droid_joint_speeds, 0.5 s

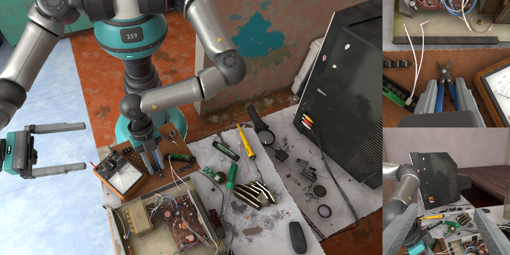R joints 45 41 -14 78 -52 87 -55, 458 -144 1020, 4 100 -7, 99 -5 -13, 80. L joints 79 17 -100 104 54 -88 110, 416 1 748, 38 12 -92, 30 -95 0, 26. Torso joints 129. Camera 780 19 1535, -52 13 -84, 22 98 1

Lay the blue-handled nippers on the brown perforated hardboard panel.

[0.00, 0.00, 0.00, 0.00, 0.00, 0.00, 0.00, 0.00, 0.00, 0.00, 0.00, 0.00, 0.00, 0.00, 0.00, 0.47, 0.000]
